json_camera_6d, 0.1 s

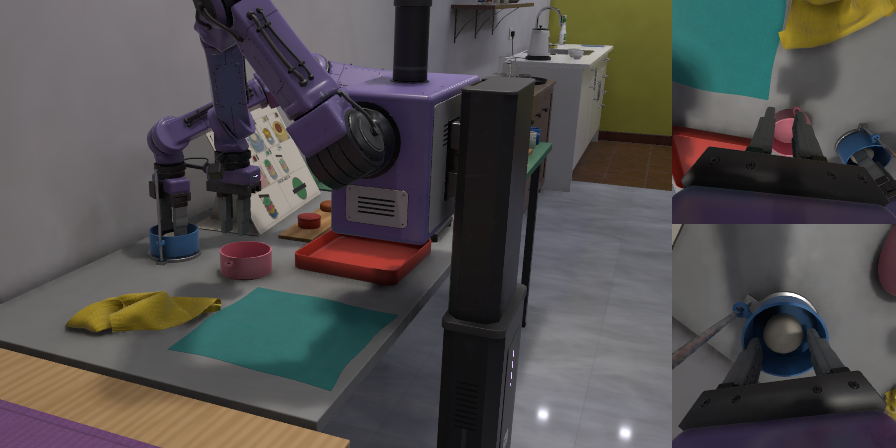R -367 11 1669, -2 95 30, 61 25 -75, 63. L -198 6 1452, -1 95 30, -91 -13 38, 27. Base. Camera 577, 1 -95 -30
{"right": {"position": [-0.367, 0.011, 1.669], "rotation": [0.794, -0.168, 0.585, 0.608, 0.249, -0.754], "gripper": 0.063}, "left": {"position": [-0.198, 0.006, 1.452], "rotation": [-0.405, 0.269, -0.874, -0.914, -0.129, 0.384], "gripper": 0.027}, "base": [0.000, 0.000, 0.000]}

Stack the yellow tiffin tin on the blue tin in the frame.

{"right": {"position": [-0.367, -0.033, 1.655], "rotation": [0.793, -0.169, 0.585, 0.609, 0.247, -0.754], "gripper": 0.063}, "left": {"position": [-0.197, 0.006, 1.452], "rotation": [-0.405, 0.268, -0.874, -0.914, -0.130, 0.384], "gripper": 0.027}, "base": [0.000, 0.000, 0.000]}
